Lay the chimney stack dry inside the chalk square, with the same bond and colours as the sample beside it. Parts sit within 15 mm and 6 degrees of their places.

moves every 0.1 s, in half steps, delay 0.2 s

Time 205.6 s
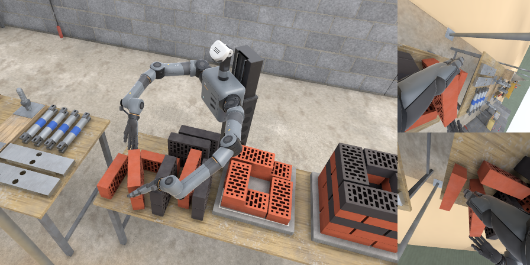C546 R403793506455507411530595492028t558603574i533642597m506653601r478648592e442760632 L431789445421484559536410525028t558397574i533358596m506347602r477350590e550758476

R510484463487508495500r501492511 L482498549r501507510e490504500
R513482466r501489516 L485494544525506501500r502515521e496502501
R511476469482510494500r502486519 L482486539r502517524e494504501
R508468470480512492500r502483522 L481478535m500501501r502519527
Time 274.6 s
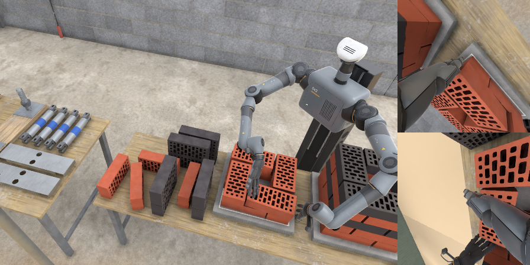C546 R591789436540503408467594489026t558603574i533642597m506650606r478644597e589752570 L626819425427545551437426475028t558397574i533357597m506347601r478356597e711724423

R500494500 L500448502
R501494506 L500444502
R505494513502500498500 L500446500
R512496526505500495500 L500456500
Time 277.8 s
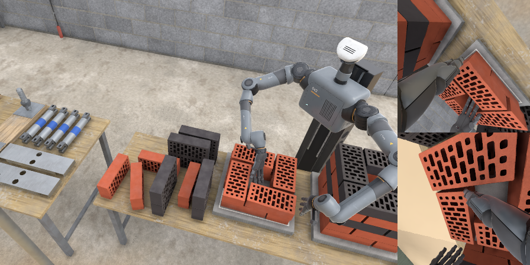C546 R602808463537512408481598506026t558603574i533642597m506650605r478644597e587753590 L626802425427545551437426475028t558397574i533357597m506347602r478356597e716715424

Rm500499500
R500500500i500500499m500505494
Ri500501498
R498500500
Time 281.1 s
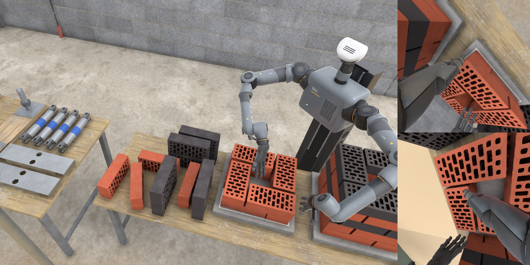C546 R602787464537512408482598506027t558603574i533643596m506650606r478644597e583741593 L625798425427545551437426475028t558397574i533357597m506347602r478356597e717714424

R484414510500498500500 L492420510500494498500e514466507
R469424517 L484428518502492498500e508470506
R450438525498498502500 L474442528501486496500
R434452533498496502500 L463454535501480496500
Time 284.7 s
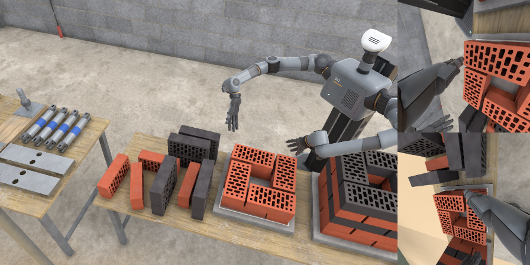C546 R574767533544514411475597503027t558603574i533643596m506650606r478644597e632737634 L635787495421562498459445427028t558397574i533358597m506347602r478356597e738703459

B453500498
Rm500499500 B461500499
Rm500503496 B471500499
Rm500504495 B482500499
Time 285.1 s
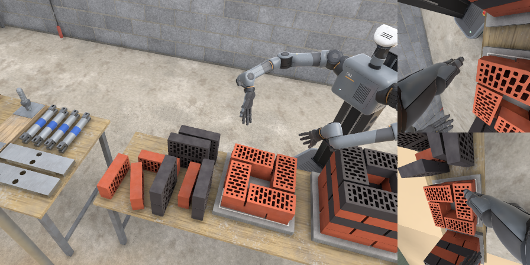C546 R596767547543514411474597503026t558603574i533643596m506649606r478644597e651737645 L656786509421561498459445427028t558397574i533358597m506347602r478356597e755703470

hold
B499500495
B501500487
Rm500499500 B501500476
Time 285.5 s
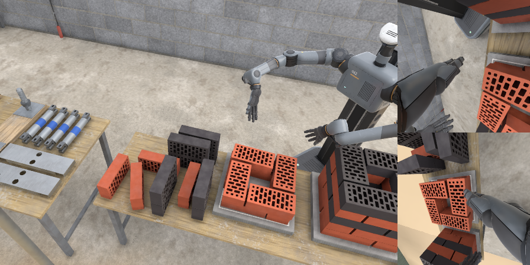C546 R599767551542514411475597503027t558603574i533643596m506650606r478644597e655737649 L659787511421562499459445427028t558397574i533358597m506347602r478356597e759703473

R501498506m500503496 L501498506 B500500465
R500498508 B499500456
B500500448
L498500502 B500500442
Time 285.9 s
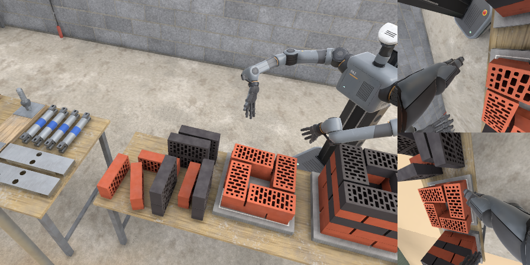C546 R595767568534514407475597506026t558603574i533643596m506649607r478644597e661737660 L651787523422562506452446431028t558397574i533358597m506347602r478356597e746703475

L498500500 B500500436
R500500502 B500500430
Rm500499500 B500500425
Rm500503496 B500500421
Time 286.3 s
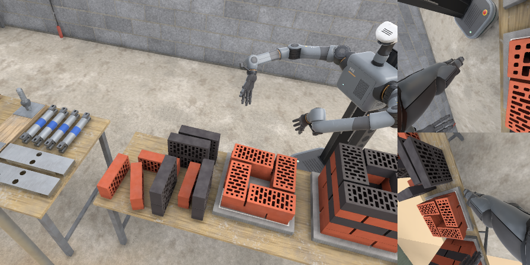C546 R592768597518514403477597510027t558603574i533643596m506650606r478644597e675737680 L640787544424562519441446440028t558397574i533358597m506347602r478356597e723703482

B500500419
L500500502500502500500 B500500419
B500500420
L502498500500500500500 B500500422
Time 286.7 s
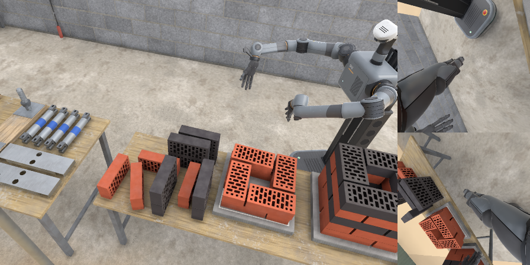C546 R597768640494514401480597515027t558603574i533643596m506649606r478644597e697737701 L631787577430562537428446456028t558397574i533358597m506347602r478356597e697703497

B500500425
B500500430
Rm500499500 B500500436
Rm500503496 L500500498 B500500442
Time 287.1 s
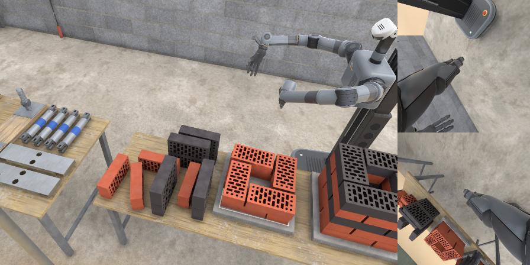C546 R612768680472514405484597519027t558603574i533643596m506650606r478644597e723737715 L630787610441562552420446474028t558397574i533358597m506347602r478356597e676703517

Rm500504495 B500500450
B500500458
R499500496 L500500498 B500500467
L499500496 B500500477
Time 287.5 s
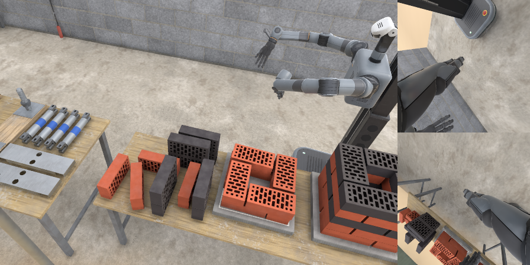C546 R628768706456514411487597522027t558603574i533643596m506649606r478644597e742737722 L634787634451562561417446488028t558397574i533358597m506347602r478356597e664703533

Rm500499500 B500500487
R497498495m500503496 L499500496
B504500504
B511500512
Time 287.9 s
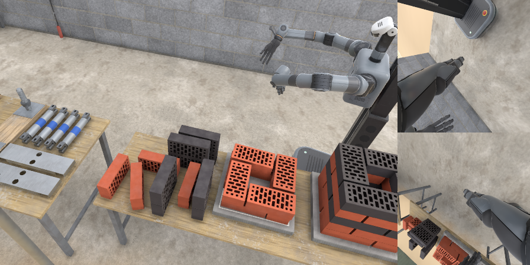C546 R635768714450514414488597523026t558603574i533643596m506648608r478644597e748737723 L637787642455562564416446494028t558397574i533358597m506347602r478356597e661703538

B518500520
B525501527
Rm500499500 L496502499500498500500 B532501533
R495502497m500503496 L497502497 B538501538
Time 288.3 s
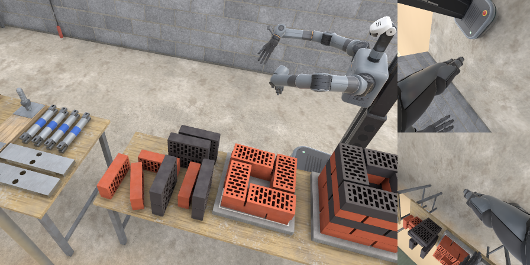C546 R626767711454514413487597522027t558603574i533643596m506650606r478644597e735737724 L631786639452562562417445490028t558397574i533358597m506347602r478356597e658703535

B543502543
B548502549
B553503553
B557503556
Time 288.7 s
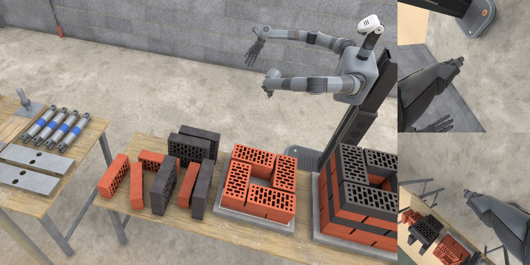C546 R592767695467514407484597520027t558603574i533643596m506649606r478644597e701737725 L607787625443562554419445478028t558397574i533358597m506347602r478356597e650703527

Rm500499500 B561504560
Rm500503496 B563504562
R499500496m500504495 L499500496 B565504564
B567504565
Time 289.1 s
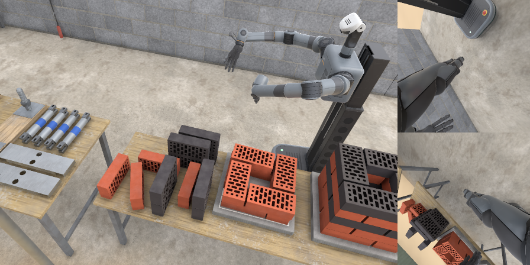C546 R552768669485514402481597517026t558603574i533643596m506648608r478644597e654737718 L580787603434562543425445463028t558397574i533358597m506347602r478356597e640703515

B568504567
Rm500499500 B567505567
Rm500503496 B567505566
B565504564
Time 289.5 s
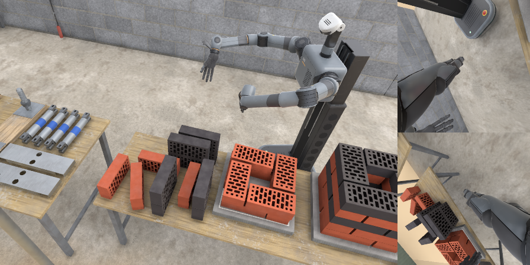C546 R513768632505514401478597513027t558603574i533643596m506649606r478644597e603737701 L554787573427562528434445449028t558397574i533358597m506347602r478356597e632703499

B563504560
B560504559
B557504556
Rm500499500 B553503550
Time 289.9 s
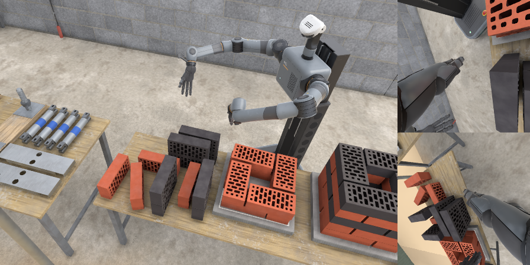C546 R485768590524514404476597508027t558603574i533643596m506650606r478644597e560737675 L537787540423562514445445437028t558397574i533358597m506347602r478356597e627703483

Rm500503496 L502498502 B548503545
R503496503 B543502541
B537502536
B531502529
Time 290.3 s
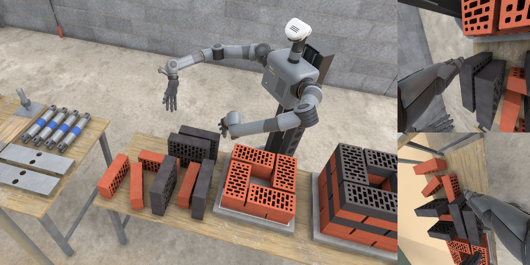C546 R471768558537514408475597505026t558603574i533643596m506648607r478644597e531737650 L528787516421562503454446430028t558397574i533358597m506347602r478356597e626703470

B524501524
L502498502 B517501515
R501498506 L501498504 B511501509
Rm500499500 L501496506
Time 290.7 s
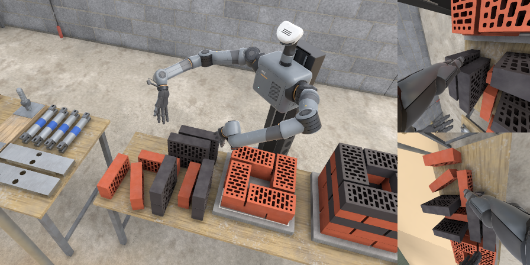C546 R463768535545514412475597503027t558603574i533643596m506650606r478644597e517737636 L525787498421562496461446426028t558397574i533358597m506347602r478356597e625703463

Rm500503496
Rm500504495
hold
hold
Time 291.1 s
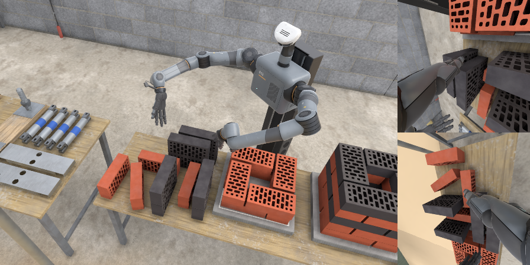C546 R462768535545514412475597503026t558603574i533643596m506648607r478644597e516737635 L524787498421562496461445426028t558397574i533358597m506347602r478356597e625703462

hold
Rm500499500
Rm500503496
hold
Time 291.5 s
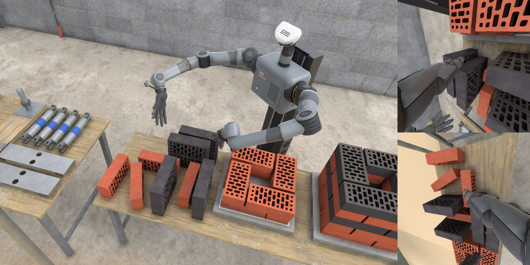C546 R462768534546514412475597503027t558603574i533643596m506649606r478644597e516737634 L524787497421562495461445426028t558397574i533358597m506347602r478356597e625703462

hold
R501508487500498500500 L504508491500498500500
R503516475 L506516482
R503524469500496500500m500499500 L507524476500496500500
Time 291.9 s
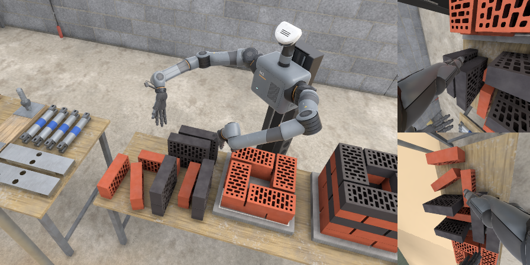C546 R463768534546514412475597502027t558603574i533643596m506650606r478644597e515737633 L524787497421562495462445426028t558397574i533358597m506347602r478356597e626703462

R501530469m500503496 L507530478500496500500
R501534477500498500500 L504532483
R501530487 L504530489500498500500
R501518496 L502518498
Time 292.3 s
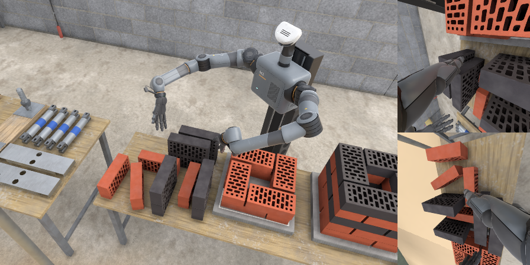C546 R463773527548514414475597502026t558603574i533643596m506648607r478644597e515740626 L526793493422562493463445425028t558397574i533358597m506347602r478356597e627707461

hold
hold
Rm500499500
R500500500m500503496
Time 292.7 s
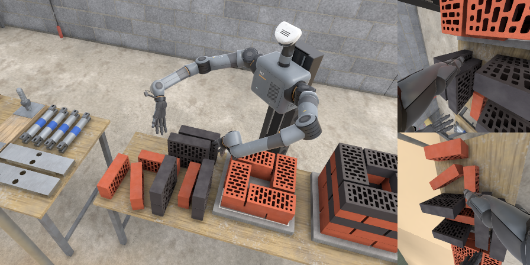C546 R463777526548514414475597501027t558603574i533643596m506650606r478644597e516741625 L526796492422562493464445424028t558397574i533358597m506347602r478356597e626708461

R499506494500498500500m500504495 L502506498
R500514490500496502500 L502512498
R501526485 L501524496500498500500
R499536486502498500500 L501536496
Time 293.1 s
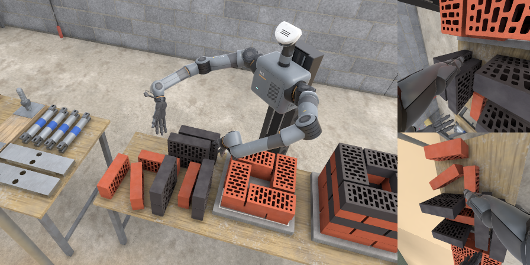C546 R463778525550514414474597501027t558603574i533643596m506650606r478644597e516741623 L526797492422562493464445425028t558397574i533358597m506347602r478356597e626709461

R498544492m500499500 L502546498
R501546496500500500500m500503496 L500548500
R507538494500500498500m500499500 L494538499500498500500
R514524491499500494500m500505494 L484524500500494502500
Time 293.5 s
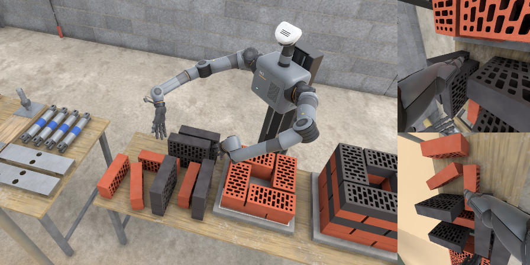C546 R464788523551515415474597501026t558603574i533643596m506648607r478644597e517745618 L526807491422562492465445424028t558397574i533358597m506347602r478356597e624714461

R525508484497500488500 L470512496501490504500
R533496480496500482500 L460502495501488504500
R536492478496498482500 L459496493503486503500
R542496476498496480500m500499500r500497504 L456490497503484505500
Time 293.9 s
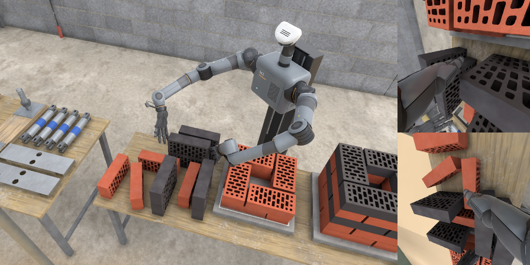C546 R467789520551510415481598499027t558603574i533643596m506650606r477651588e518747617 L521810489422561489469445422028t558397574i533358597m506347602r477349588e620718462

R540496479497500478500m500503496r501493510 L459484501r501509513
R537494483r501490515 L462478502503482505500
R530488489r502486521 L462468506505478505500r502516523
R525480492497506478500m500504494r502485523 L464460506508476506500r502519526
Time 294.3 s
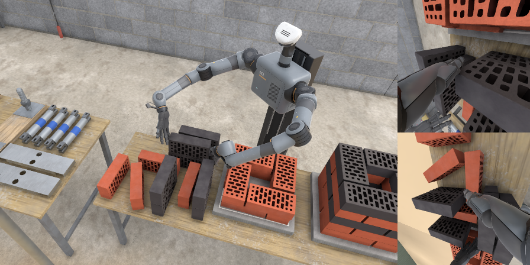C546 R470787518554510416481598499027t558603574i533643596m506649606r476657576e517747617 L519810489421561490467445423029t558397574i533358597m506345599r477344578e619719462

R523476491m500504494r502482528 L466456505512474506500m500502503r503521528
R526474486497508476500m500504494r502480530 L470460505m500502503r503522529
R529476483m500503494r503476535 L472466504t498499500m500501501r502520526
R532480478m500503494r503474536 Lr503524528
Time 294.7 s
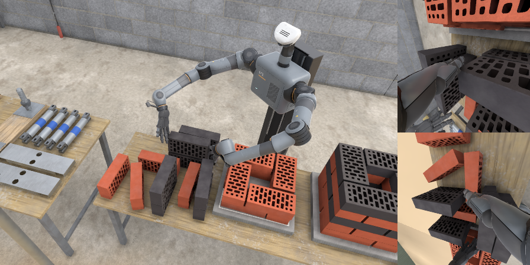C546 R469785520554510416482598500027t558603574i533643596m506651604r476659573e517746619 L518807490421561492466445423028t559397574i533358597m506347602r477346583e619718462

R532484478m500503494r503472538 Lm500500499r503526529
Rm500503493r504469539 L471476500m500499499r503523525
R532486478r504466541 Lt501500500r503528529
Rm500501497r504464541 Lr503529528
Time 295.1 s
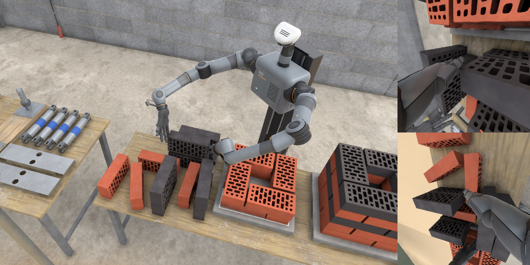C546 R469785520554511416481598500029t558603574i533643596m506653602r476658574e517745619 L518807490421561492465445424028t558397574i533358597m506348602r477348586e619717462

Rm500499502r504463542 Lr503528527
Rm500500502 Lt498499500r503529527
Rm500498503r504462541 Lt499500500r503530527
Rm500499501 Lr503531527
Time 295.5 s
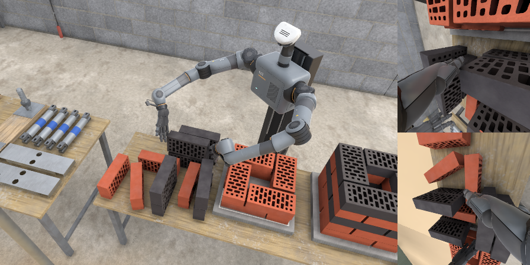C546 R469785520554511417480598500029t558603574i533643596m506654600r476658575e517745618 L518807489421561493465446424028t559397574i533358597m506347601r478351591e619717462

Lr503529525
R536484478494508473500r504464540 Lr503530525
Rr504463540 Lr503531525
R538486477r504464540 Lr503531524
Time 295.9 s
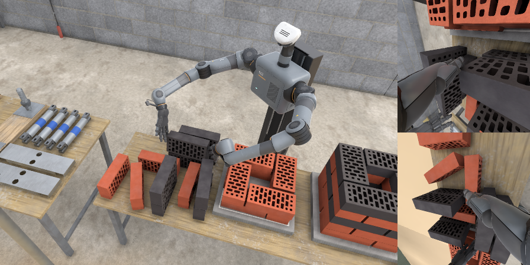C546 R468785520554512417479598501028t558603574i533643596m506653601r477657576e517745618 L518807489422562493464446424028t558397574i533358597m506347601r478354595e619717462

Rr504463540 Lr503531524
Rr504464540
Lr503529522
R537480475r504462541 L469468507
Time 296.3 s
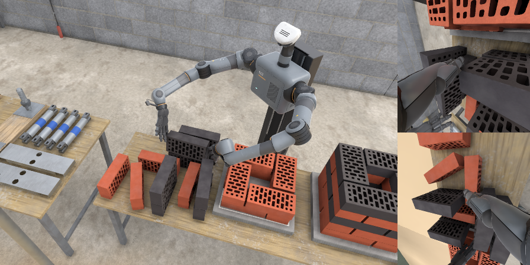C546 R468785520554513417478598501028t558603574i533643596m506653601r476658575e517745619 L518807489422562493464446424028t558397574i533358597m506347601r478356598e619717462

R537462475 L469452507
R537442475r504464541 L471432507r503528520
R538418477r504462542 L473410506
R538400477r504463541 L475394506r503527520
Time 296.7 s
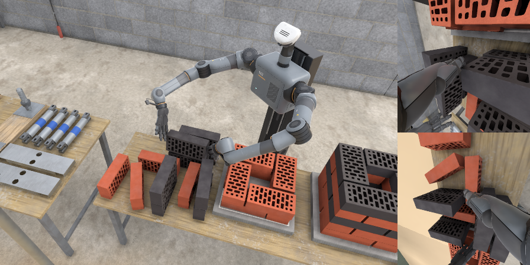C546 R468779520554513417479598501028t558603574i533643596m506653601r476658574e516743619 L518801489422562493464446424028t558397574i533358597m506347601r478357599e620714462

R536388478r504462542 L474382504e512438508
R534386478494510473500r504464541 L474380504508472508500r503526519e511434512
R532396477494514473500r504462542 L469388501506476509500r503525519
R527414475494518473500r504464541 L466402495500478510500
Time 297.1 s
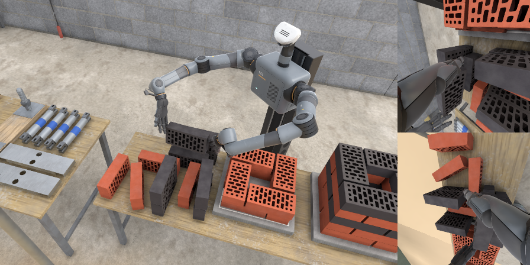C546 R468762520554513417479598502028t558603574i533643596m506653601r476658575e514735621 L519783489422562493464445424028t558397574i533358597m506347601r478358599e624703463

R525436474494522473500r504462541 L456416487494484512500r503524518
R521454473494526473500r504464541 L449430483491490514500
R521470473496530472500r504462541 L443444484487494517500r503524518
R520478471496532472500r504463540 L441450484485496518500r503523518
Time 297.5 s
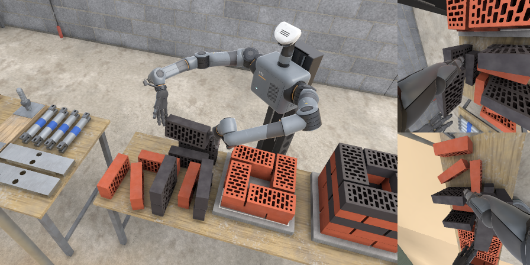C546 R466751519546513412480598505028t558603574i533643596m506653601r476657576e513730623 L515769485419559494459437433028t558397574i533358597m506347601r478357599e624697464

R522480470496534472500r504462541 L442452486484496520500
R522478470494534473500r504463540 L442450490484496522500
R524478470494534473500 L445452494487498523500
R524478468491534471500 L446452496489500525500
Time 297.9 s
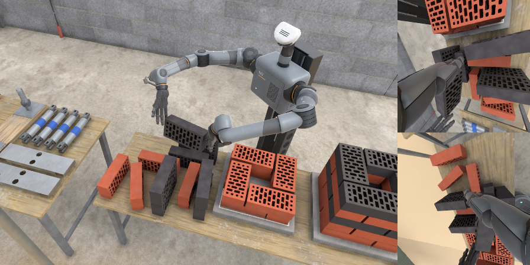C546 R463751518527516405484598512028t558603574i533643596m506653601r477657576e513729627 L505763479414550498455422456028t558397574i533358597m506347601r478355597e619696466

R524478468491534471500 L449454499490500527500
R524478468492536473500 L449454503490500527500
R524478468490536474500 L452454507492502528500
R523476466488536474500 L455454508494502530500r503527522
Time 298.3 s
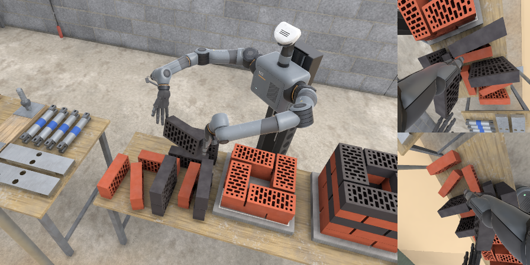C546 R461751517512518403489598517028t558603574i533643596m506653601r477657576e514727629 L499759475409542505458412476028t558397574i533358597m506347601r478354595e617697467

R523476466488536474500 L459456507497502531500r503528523
R523476466487536476500 L461456511499504533500r503529524
R525476466485534477500r504463539 L466458514501504531500
R525474466485532477500r504464538 L469460517504502528500r503530525
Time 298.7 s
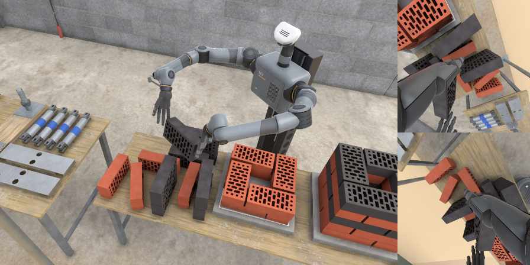C546 R459752516495521402495598521028t558603574i533643596m506653601r477656578e514724630 L493755471406531515468405496028t558397574i533358597m506347601r478353593e617699466

R525472466483528477500r504464537 L472466521510498526500
R526474468483524479500 L475468526513494524500r504531526
Rr504466534 Lr504533527
hold
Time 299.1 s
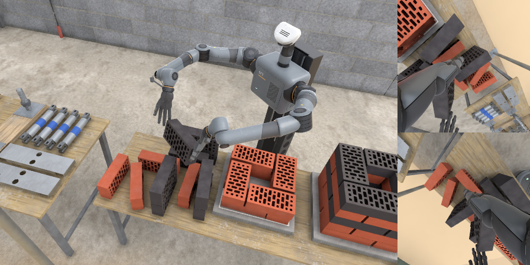C546 R459752515485523404500597523028t558603574i533643596m506653601r477654583e513722630 L491752468405523522478403507028t558397574i533358597m506347601r478351592e618702465

hold
B500500501
B499500508
B498500519
